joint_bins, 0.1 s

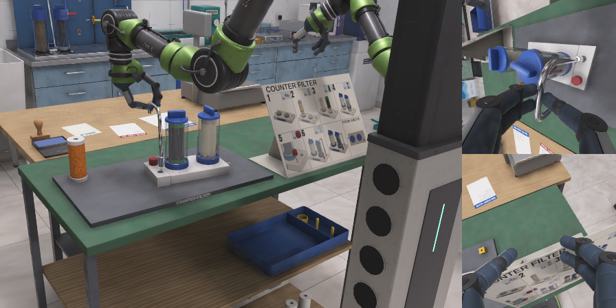R joints 12 -4 136 37 -93 97, 512 -247 367, 55 -16 -82, -28 -96 0, 55, tips 0 -37 145, 12 35 146, -12 35 146. L joints 16 22 85 -3 -107 -114, 562 285 237, -9 -61 -79, 7 79 -61, 4, tips 0 11 144, 12 -9 146, -12 -10 145. Torso joints 835. Base. Camera -613 861 605, 75 -55 -37, -58 -82 4

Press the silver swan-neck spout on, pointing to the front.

128 128 128 128 128 128 112 128 128 128 128 128 128 128 128 128 128 128 127 128 129 128 0 128 128 128 128 128 128 128 128 128 128 128 128 128
